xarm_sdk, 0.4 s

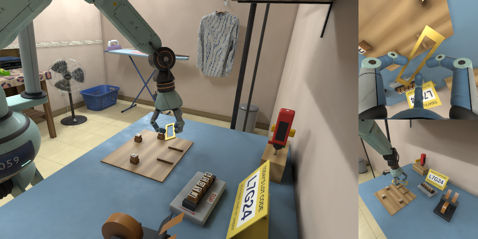R 489 298 97, 20 1 -98, 87 45 18, 38, tips 0 -32 133, 21 13 131, -21 13 131. Base. Camera 769 -322 442, -35 85 -40, 91 41 5
arm.set_servo_cartesian([488.5, 298.4, 97.0, 169.4, 4.6, 116.6])
arm.set_gripper_position(229)
arm.move_thumb(0.0, -31.7, 133.1)
arm.move_index(21.1, 13.2, 131.5)
arm.move_middle(-21.0, 13.2, 131.1)
base.move(0.0, 0.0, 0.0)

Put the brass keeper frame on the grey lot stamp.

arm.set_servo_cartesian([527.0, 259.8, 98.7, 174.5, 8.2, 151.3])
arm.set_gripper_position(143)
arm.move_thumb(0.0, -27.5, 131.0)
arm.move_index(19.1, 10.8, 130.5)
arm.move_middle(-19.0, 10.8, 130.0)
base.move(0.0, 0.1, 0.0)
